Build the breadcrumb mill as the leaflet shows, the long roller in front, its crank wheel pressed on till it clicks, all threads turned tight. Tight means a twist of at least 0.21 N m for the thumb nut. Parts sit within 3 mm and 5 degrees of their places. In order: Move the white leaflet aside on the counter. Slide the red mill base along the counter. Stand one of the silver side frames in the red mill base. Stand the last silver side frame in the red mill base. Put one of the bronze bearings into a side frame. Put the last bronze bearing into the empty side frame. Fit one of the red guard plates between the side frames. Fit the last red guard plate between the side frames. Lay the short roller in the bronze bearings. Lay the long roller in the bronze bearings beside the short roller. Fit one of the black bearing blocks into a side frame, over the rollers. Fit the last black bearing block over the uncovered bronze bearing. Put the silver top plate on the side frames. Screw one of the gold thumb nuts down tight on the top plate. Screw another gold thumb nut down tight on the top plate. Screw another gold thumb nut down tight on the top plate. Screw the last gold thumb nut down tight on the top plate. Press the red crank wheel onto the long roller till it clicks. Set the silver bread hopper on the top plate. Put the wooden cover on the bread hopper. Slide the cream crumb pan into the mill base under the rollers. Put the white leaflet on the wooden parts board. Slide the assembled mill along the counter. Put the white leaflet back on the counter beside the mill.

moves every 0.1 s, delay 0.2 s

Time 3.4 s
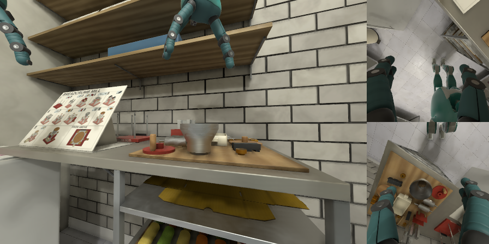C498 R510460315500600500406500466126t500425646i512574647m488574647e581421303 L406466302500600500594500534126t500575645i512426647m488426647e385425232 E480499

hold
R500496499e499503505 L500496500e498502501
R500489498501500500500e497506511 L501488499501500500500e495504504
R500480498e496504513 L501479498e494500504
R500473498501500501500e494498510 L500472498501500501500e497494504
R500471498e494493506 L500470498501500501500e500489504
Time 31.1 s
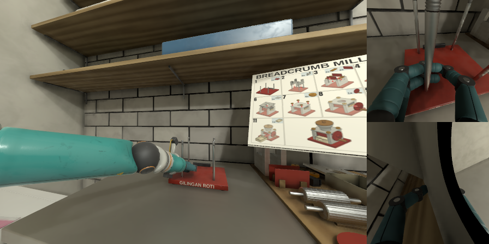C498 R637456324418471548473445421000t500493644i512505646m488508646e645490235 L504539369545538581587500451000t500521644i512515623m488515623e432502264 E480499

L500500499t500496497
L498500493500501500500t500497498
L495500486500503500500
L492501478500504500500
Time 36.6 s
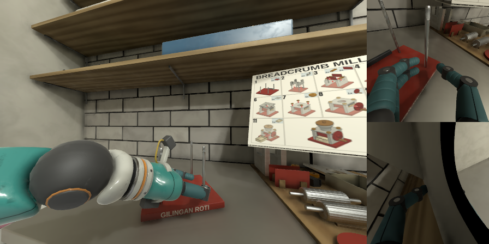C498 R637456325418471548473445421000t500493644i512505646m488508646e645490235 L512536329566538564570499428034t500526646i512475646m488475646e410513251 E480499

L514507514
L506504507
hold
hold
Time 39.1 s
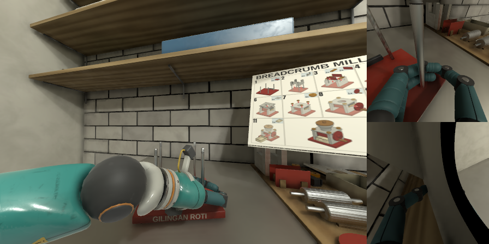C499 R637456325417471548473444421000t500493644i512505646m488508646e645490234 L517539321567538564569501428000t500516641i512513624m488507628e412519247 E480499

L502500461i500508493e496521480
L503500467499500499500i500509491m500516485e500523481
L503499478e503518487
L504499488
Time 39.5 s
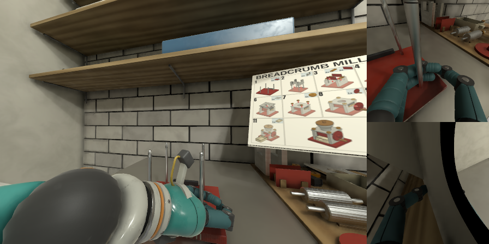C499 R637456325418471548473444421000t500493645i512505646m488508646e645490234 L516539311567538563568501427000t500515641i512515623m488507628e409525241 E480499

L505499495
L505499497i500497505m500513487
Li500492510m500512488
L503499495i500488512m500511488
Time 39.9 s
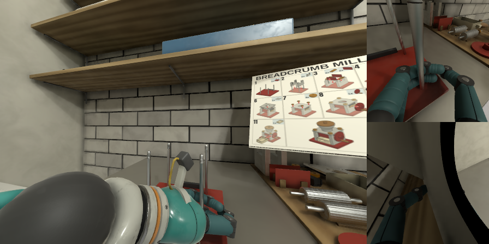C498 R637456325418471548473444421000t500493645i512505646m488508646e645490235 L516539312568538563568500427000t500515641i512519618m488512624e410525241 E480499

R500499499 Li500496503m500511488
Li500502497m500511488
hold
Li500503497
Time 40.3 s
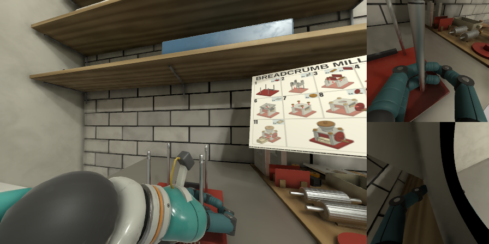C498 R637456325418471548473444421000t500493645i512505646m488508646e645490235 L516539312568538563568500427000t500515641i512511627m488514620e410526241 E480499

Rt500524487i500483492 L503499493i500502498
hold
Lt500505500i500494508m500495509
Li500483513m500487512
Li500482513m500484513
Li500481512m500482512
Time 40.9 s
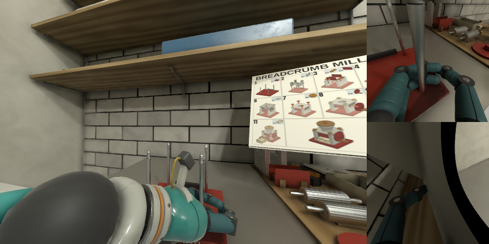C498 R637456325418471548473445421000t500493645i512505646m488508646e645490235 L517539311568538563568500427000t500519641i512509630m488509627e410526241 E480499

Li500480509m500481510
Li500479508m500480509
Li500482506m500480507
Lm500486506
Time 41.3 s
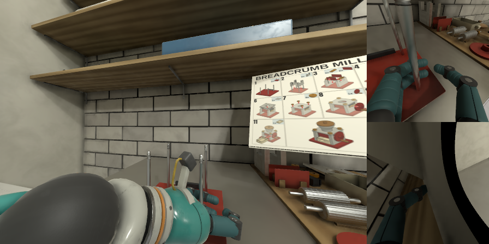C498 R637456325418471548473445421000t500493645i512505646m488508646e645490235 L517539311568538563569500427017t500520641i512485643m488488640e411527241 E480499

Lt500503502
Lt500507504m500497502
hold
hold
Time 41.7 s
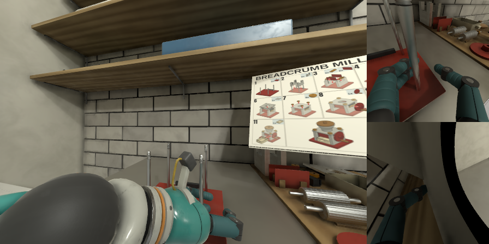C498 R637456325418471548473445421000t500493645i512505646m488508646e645490235 L517539311567538563569500427032t500523643i512474647m488474646e411527241 E480499

R492498504 L494497494t500510501i500490500m500491500
R483497509500499501500 L486492487499500500500t500518500i500482500m500483500
R475497513500498501500 L478488481497499499500t500525500i500475500m500475500
R469497516501498502500 L475485478494498497500t500527500i500473500m500472500
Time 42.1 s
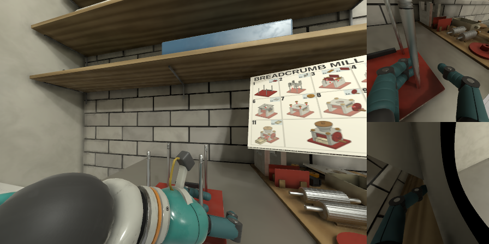C498 R632455327417471548474444421000t500493645i512505646m488508646e645490235 L513537307567538563569499427058t500538646i512463647m488463647e408526239 E480499

R463498519501498502500e499499507 L473485479487496494500t500527500i500475500m500476500
R459498521500497501500e498497510 L473485482480493490500t500524500i500476500m500476500
R457497523500497501500 L474485486476491489500i500483499
R457496523500497501500 L475486489475491490500i500491499e482479492
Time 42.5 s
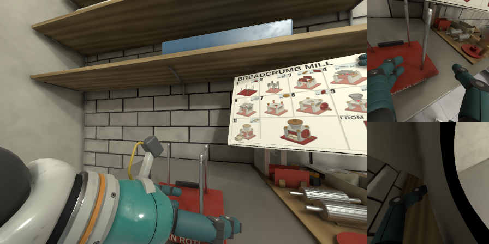C498 R618454334415470545477445420000t500492645i512505646m488508646e644489239 L503531299567544560572480434116t500568646i512435647m488435647e397521234 E480499

R456497523500496501500 L476487492476490490500t500503499e484478494
R456497523500496501500 L477487495477489490500t500501500m500499500
R456499524500496501500 L478489499476488491500
R456497523500496501500 L479487503476488492500
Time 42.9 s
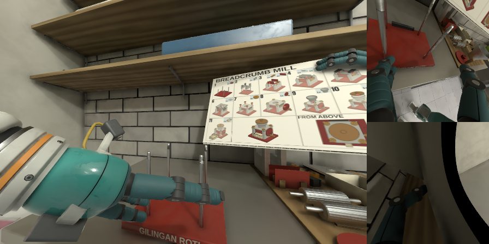C498 R597453346413470539483445419000t500492645i512505646m488508646e642488248 L491526295566555551575446462126t500576645i512426647m488426647e390514230 E480499

R456499523500496501500 L480488505476488493500t500499500
R456501523500496501500 L480488506477487493500
R455502523500496501500 L480489508477486494500
R455504523500496501500 L481490509477485494500
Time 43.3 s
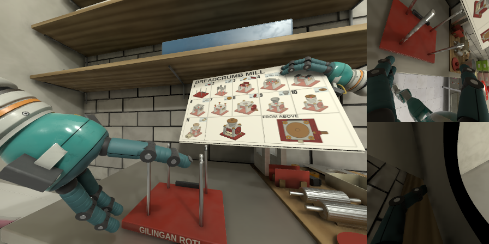C498 R580453354411470534487445418000t500492645i512505646m488508646e637486261 L484521297564564543573432494126t500575646i512426647m488426647e387507232 E480499

R456506523500496501500 L482489510478485495500
R456508523500496501500 L482489511478485496500
R456511522500496501500 L482489512478484496500
R456514522500496501500 L483490512478483497500
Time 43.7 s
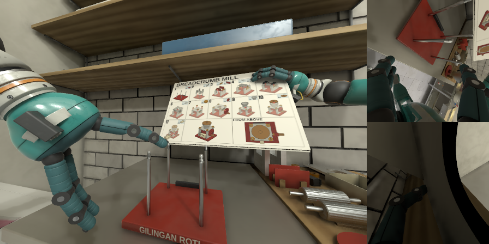C498 R562456364409470528492445417000t500492645i512505646m488508646e628489276 L475517301560572534565431533126t500575646i512426647m488426647e387501235 E480499

R457517521500496501500 L483490512478482498500
R459520520500496501500 L483489513479482498500
R461525519500497501500 L483489514480482499500
R463527518500497501500 L482489514480482500500
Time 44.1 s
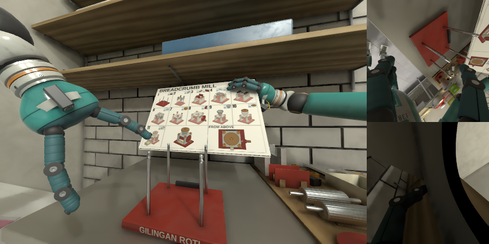C498 R544463373407470522498445416000t500492645i512505646m488508646e615495289 L468513306556579524548446568126t500575646i512426647m488426647e389493240 E480499

R465528518500497501500 L481489515480481500500
R467528517500497500500 L481489515480480501500
R470525514 L480488516480480502500
R475522511500499501500 L479487516482481502500
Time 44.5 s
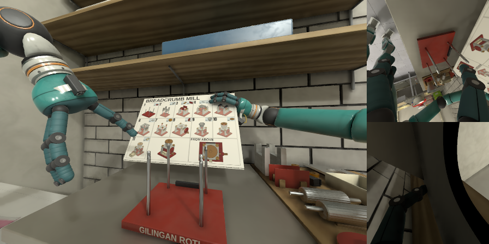C498 R529475381406470518501445416000t500492645i512505646m488508646e599501298 L460508312550585513526470592126t500575646i512426647m488426647e393485245 E480499

R484519506 L480488515485483503500
R491519500 L483490514487486503500
R497517497499501501500 L486492511490489502500
R498515497 L490495508494492502500
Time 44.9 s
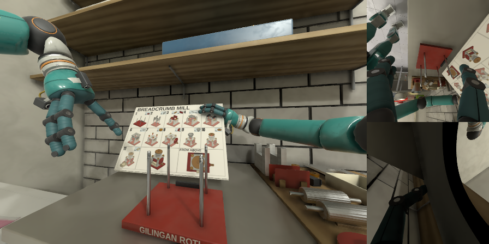C498 R521486384406470517502445416000t500492645i512505646m488508646e591504301 L451503320545589503500497600126t500575646i512426647m488426647e399477251 E480499

R498512497500501501500 L494497504497496501500
R497511497500501501500
hold
R500501499
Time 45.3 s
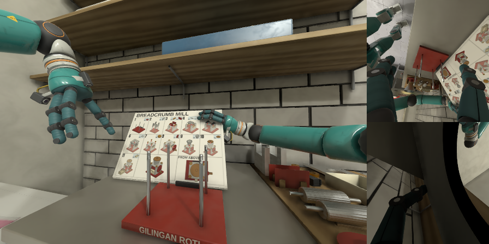C498 R520491383406471519501445416000t500492645i512505646m488508645e592508299 L448502321544590502494501600126t500575646i512426647m488426647e401475253 E480499

hold
R500500500
R500500500500500499500t500519490i500487494m500476485
Rt500507497i500496498m500491495
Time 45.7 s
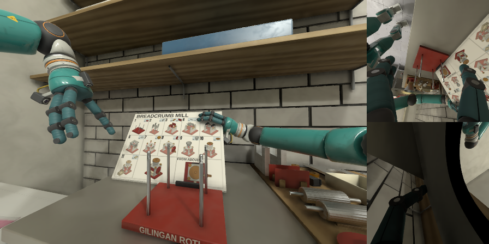C498 R520491383406470519501445417000t500492645i512505646m488508645e592508299 L448502321544590502495501600126t500575646i512426647m488426647e401475253 E480499

Rt500499500i500501500m500501500
R500500500t500498500i500502500m500502500 L500500500
Rt500497500i500503500m500503500
R500500500500500501500t500496500i500504500m500504500
